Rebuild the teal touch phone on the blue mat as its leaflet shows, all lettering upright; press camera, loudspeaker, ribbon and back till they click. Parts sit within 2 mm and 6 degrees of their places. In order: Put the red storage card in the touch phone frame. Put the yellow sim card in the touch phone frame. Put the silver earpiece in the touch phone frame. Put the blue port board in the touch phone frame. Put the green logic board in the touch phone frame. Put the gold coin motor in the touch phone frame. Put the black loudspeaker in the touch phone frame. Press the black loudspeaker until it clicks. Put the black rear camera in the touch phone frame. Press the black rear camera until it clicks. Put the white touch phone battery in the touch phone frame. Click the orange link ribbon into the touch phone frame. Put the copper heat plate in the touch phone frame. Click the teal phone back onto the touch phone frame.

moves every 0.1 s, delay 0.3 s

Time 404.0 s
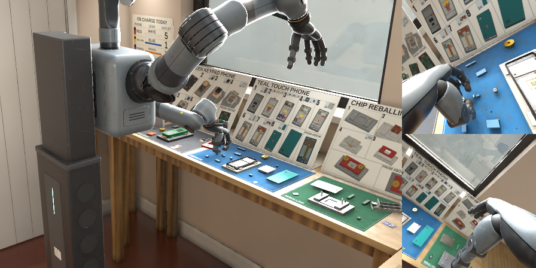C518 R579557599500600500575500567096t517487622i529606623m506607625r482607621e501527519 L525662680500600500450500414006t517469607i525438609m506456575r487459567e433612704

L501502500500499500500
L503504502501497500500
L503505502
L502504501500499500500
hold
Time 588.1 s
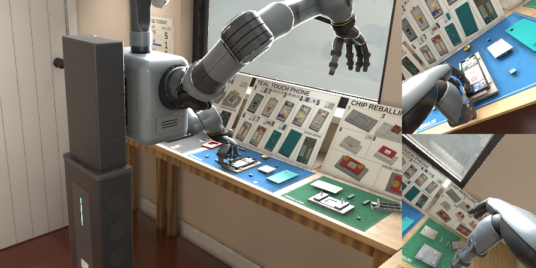C518 R605557579500600500576500565096t517487622i529606623m506607625r482607621e524527501 L528662648496600493439492421005t518470608i525440607m506456574r487460566e461589701

L498501500i501492507
L498499500
L499497501
L498494502501500500500i501494503
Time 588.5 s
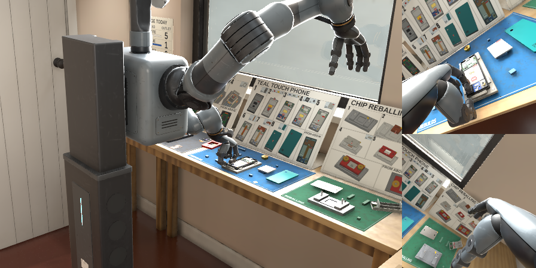C518 R605557579500600500576500565096t517487622i529606623m506607625r482607621e524527501 L528662648496600493439492421005t518470608i525439608m506456574r487460566e461589701

L496491502502500499500i501496501
L494488501503500499500i500502498
L493488501504500498500i500505496
L494490500504500498500i500505496
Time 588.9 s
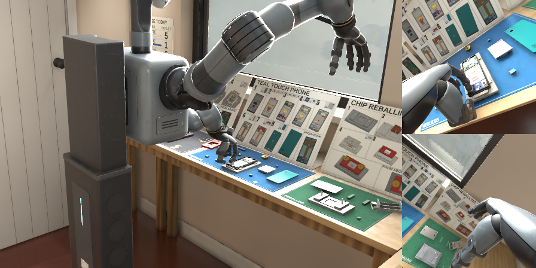C518 R605557579500600500576500565096t517487622i529606623m506607625r482607621e524527501 L528660648495600493439491421009t518470608i526433614m506456574r487460566e461588702

L496494500e502495500
L498497500501500499500
hold
hold
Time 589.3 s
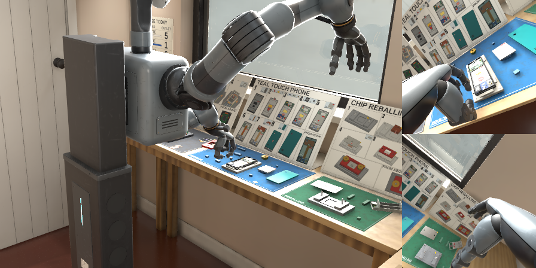C518 R605557579500600500576500565096t517487622i529606623m506607625r482607621e525527501 L525655649498600498439497421007t517470608i525436610m506456574r487460566e460587702

L503501512t500501500i500502500
L507503526t500501499i500502499
L511504541501501500500t500496498i499506497m500500499r500500499
L513504549501501499500t500501500i500501500m500500501r500500501e478484513
